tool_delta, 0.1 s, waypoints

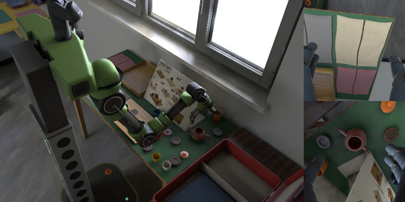R 292 1153 1067, 0 100 0, -97 0 -23, 112, tips 0 -65 145, 12 64 146, -12 64 146. L -518 1113 1598, 0 100 0, -65 0 76, 126, tips 0 75 145, 12 -74 147, -12 -74 147. Base. Camera 1338, 0 69 73, 100 0 0

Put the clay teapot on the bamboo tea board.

R491497543500500501499t500501500i500500500m500500500 L500500500500500500500 B500500500
